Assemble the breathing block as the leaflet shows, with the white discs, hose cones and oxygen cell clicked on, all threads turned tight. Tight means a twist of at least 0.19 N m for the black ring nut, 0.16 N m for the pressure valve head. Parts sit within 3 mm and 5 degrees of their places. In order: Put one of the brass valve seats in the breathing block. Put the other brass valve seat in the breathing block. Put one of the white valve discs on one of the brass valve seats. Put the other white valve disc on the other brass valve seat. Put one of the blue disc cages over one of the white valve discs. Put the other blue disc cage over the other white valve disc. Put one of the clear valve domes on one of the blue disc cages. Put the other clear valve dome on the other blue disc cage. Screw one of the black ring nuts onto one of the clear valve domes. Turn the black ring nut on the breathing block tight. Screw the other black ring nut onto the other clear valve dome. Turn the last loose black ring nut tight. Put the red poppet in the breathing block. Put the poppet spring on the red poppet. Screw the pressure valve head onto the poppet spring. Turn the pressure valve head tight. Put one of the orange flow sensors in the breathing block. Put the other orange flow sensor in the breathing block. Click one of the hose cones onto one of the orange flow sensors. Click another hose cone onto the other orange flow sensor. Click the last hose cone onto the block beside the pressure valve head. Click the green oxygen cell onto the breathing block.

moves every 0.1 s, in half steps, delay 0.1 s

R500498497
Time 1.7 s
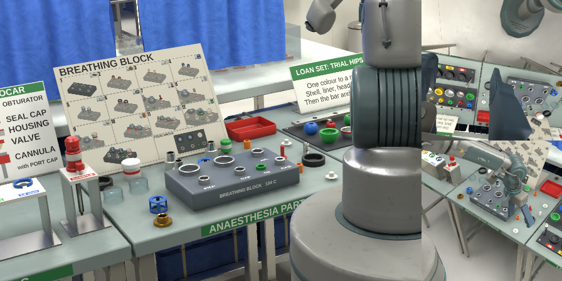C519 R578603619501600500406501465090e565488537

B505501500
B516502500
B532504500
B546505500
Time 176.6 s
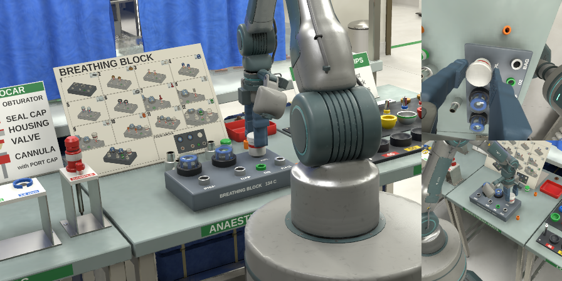C519 R516649646500600500528500404047e529514582

hold
R500498497500504500500
R494498495500528500500
R489498495500558500500
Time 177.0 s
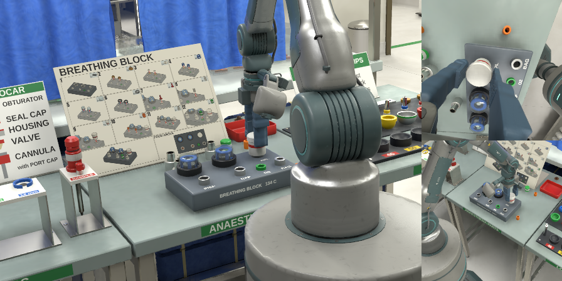C519 R516649646500600500527500404047e529514582

R482498497500586500500
R480498500500606500500
R479498505500614500500
R480498510502616501500
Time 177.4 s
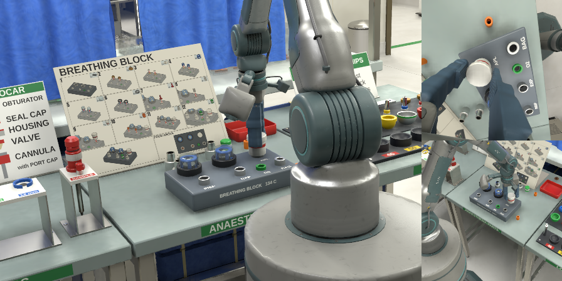C519 R512649646501600500471500404047e527514582

R485498514502616501500
R488498516502616501500
R493498520503616500500
R498498520503616500500
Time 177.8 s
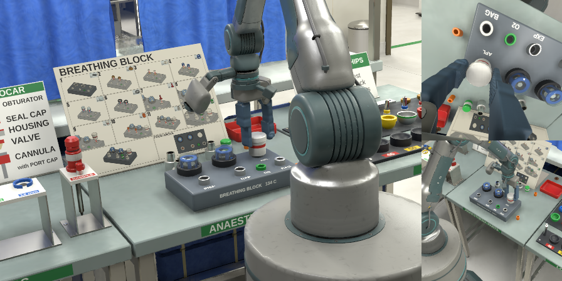C519 R509650649501600499409500458047e526516584

R503498520503616500500
R508498520503616500500
R514498518501618498500
R517498515501618498500
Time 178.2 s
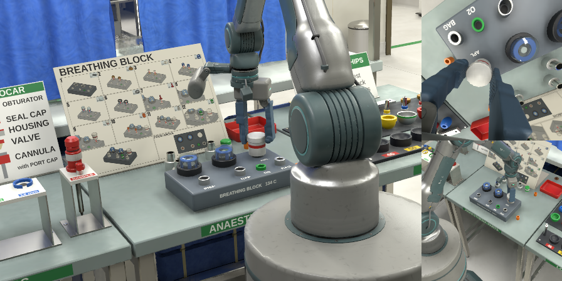C519 R508650653499600499408500540047e526518587

R522498511501616496500
R523498506500616497500
R526498502500616497500
R525498496498616496500
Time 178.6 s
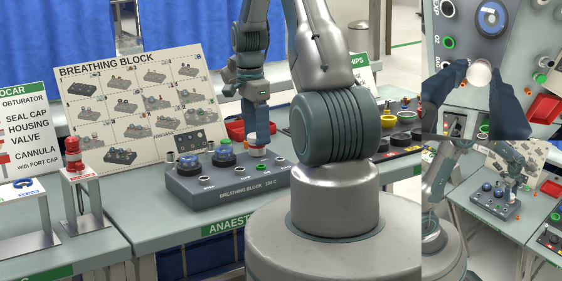C519 R512650657499600501469499595047e528518588

R526498492497616498500
R524498488497616498500
R520498482497616498500
R518498479497610498500
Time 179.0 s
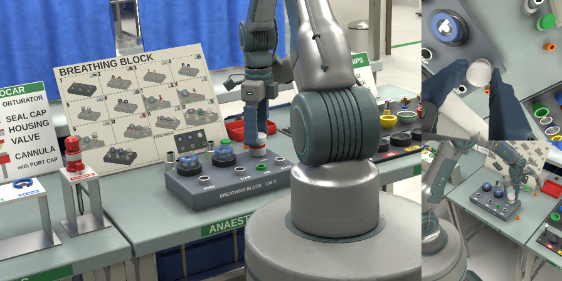C519 R517650656499600501551499586047e530518588

R511498481497582500500
R506498485497550500511
R503496490497522500500
hold
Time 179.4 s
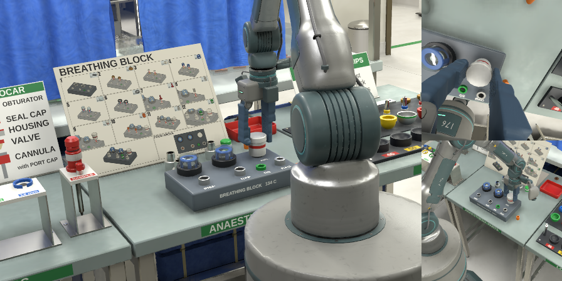C519 R519650654500600502591499541047e531516586

R501496496497500500500
hold
R498498499
hold
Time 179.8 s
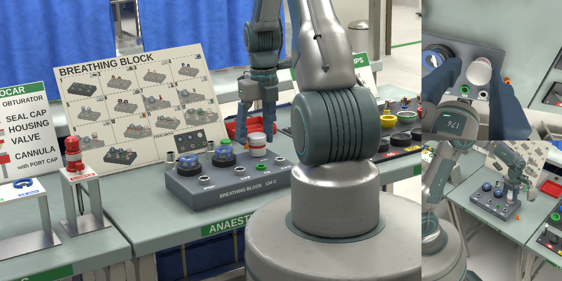C519 R520650653500600500593500538058e531517587

hold
R498498506500470500500
R496498512500440500500
R491498516502412501500
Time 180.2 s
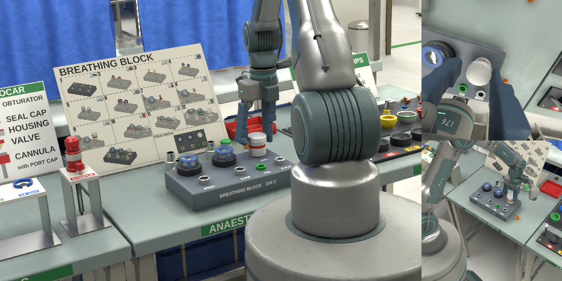C519 R519650654500600500586500550058e531517587

R484498515502394501500
R477498511502384501500
R475498507500384500500
R474496501502384501500
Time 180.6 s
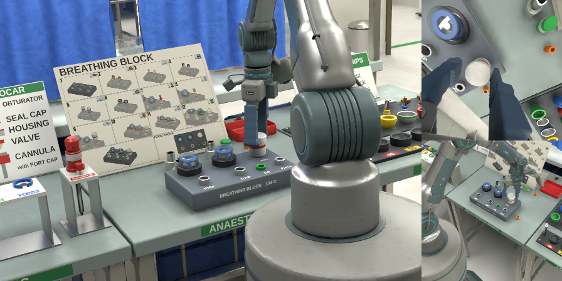C519 R516650657500600500528500596058e529519589

R474496496502384501500
R474498488502384501500
R476498485499384502500
R481498481499384502500
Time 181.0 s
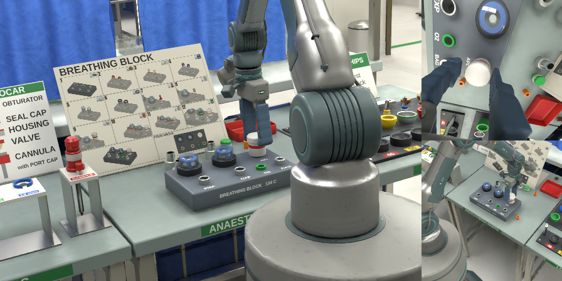C519 R510650656501600500447500585058e526519589

R484498478500384503500
R489498475500384503500
R496498472500384500500
R501498471500384500500
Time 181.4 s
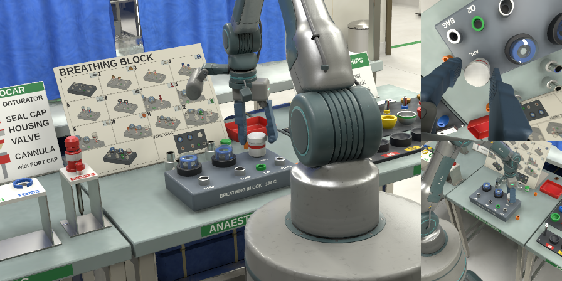C519 R507650653500600500404500526058e525518587

R506498472499384502500
R510496475499384502500
R516498477500384500500
R520498480500384500500
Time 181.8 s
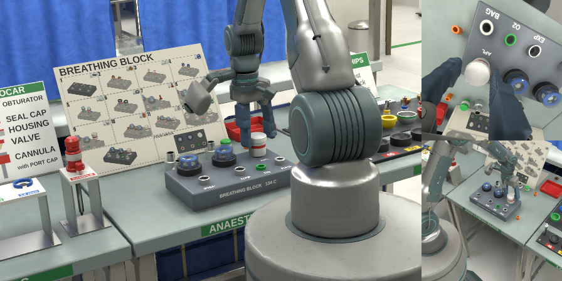C519 R509650647500600500423500437058e525515584

R523498485500384500500
R526498492500384500500
R526498494500390500500
R517498500500416500500
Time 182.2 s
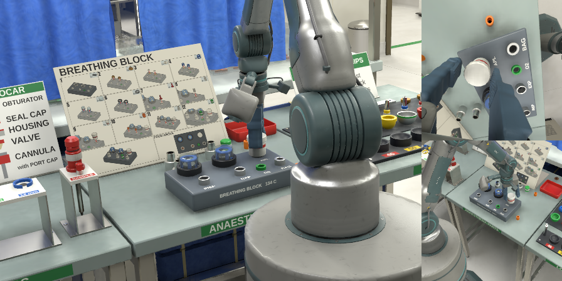C519 R513650645500600501485501401058e528514582

R509498504500448500485
R505498504498476499500
hold
hold
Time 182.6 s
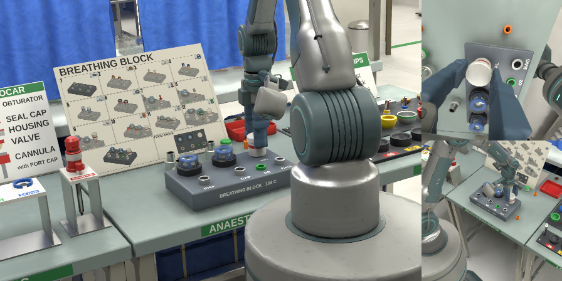C519 R515650646500600500529500404047e529514583

hold
R500496497500502500495
R500496497500506500500
R495498496500530500500
